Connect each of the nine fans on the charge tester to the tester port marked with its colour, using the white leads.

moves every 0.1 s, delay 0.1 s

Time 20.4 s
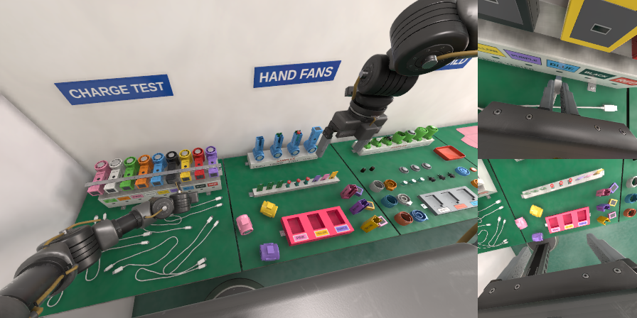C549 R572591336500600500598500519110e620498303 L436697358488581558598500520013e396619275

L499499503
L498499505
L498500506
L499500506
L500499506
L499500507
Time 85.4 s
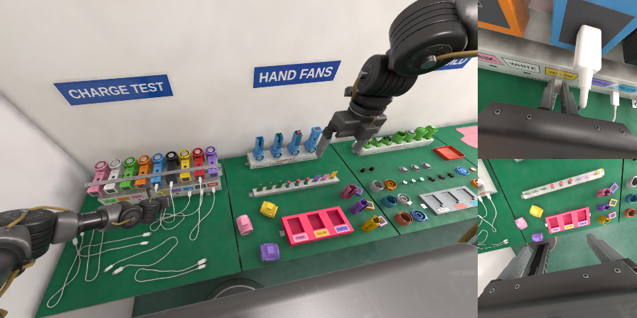C550 R572592336500600500598500519110e619498303 L405698355486574566598500520013e378600279

hold
hold
L500499499
L500499499
L500497496
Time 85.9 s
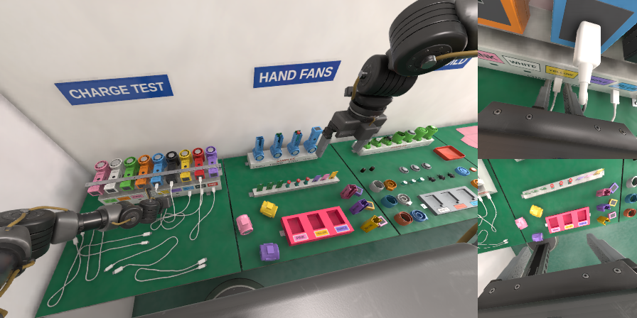C549 R572592336500600500598500519110e619498304 L405698355486574566598501520024e378600279

L501495491
L500490482
L499485473500499500500
L491481464500494500500e477489482
L484481461500487499500e477490479
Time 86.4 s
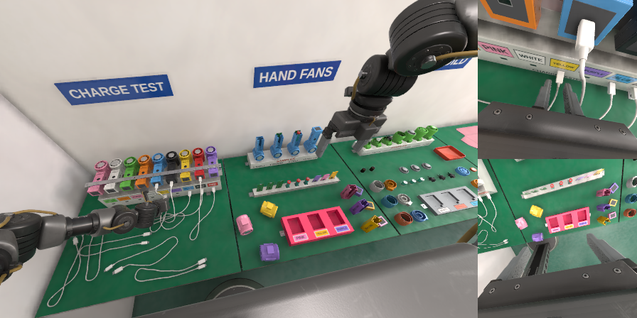C550 R572592336500600500598500519110e619498303 L405693346485574565598501522024e370596273

L477485464499480499500e483497479
L474490470499474499500
L471493477499471500500
L470496481499470500500
L469498485499469499500
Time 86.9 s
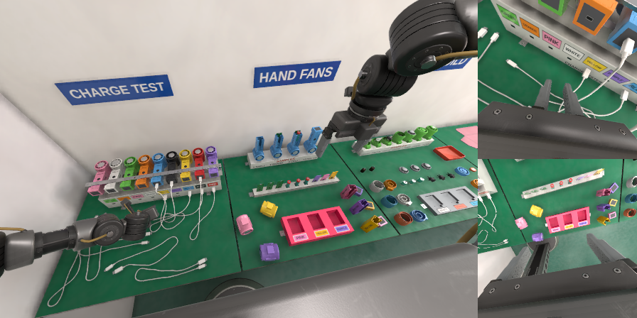C549 R572592336500600500598500519110e619498304 L394687331464575555584500555024e365598263

L468500487499469499500
L468502490499470499500
L468503492499470499500
L469505494499469499500e530530496
L469507496499469499500e528521507
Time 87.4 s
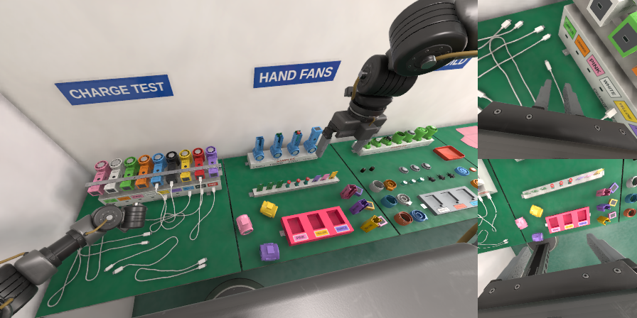C549 R572592336500600500598500519110e619498304 L378687324443577528543499590024e374617251

L471509500500471499500
L473511502500473499500
L477512505500479499500
L481514508500485499500
L488512509501492500500
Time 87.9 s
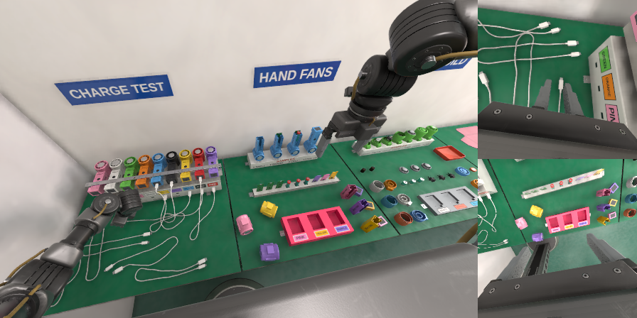C549 R572592336500600500598500519110e619498304 L362693324439579495493501600024e385621260

L494508508
L498504505
hold
hold
hold
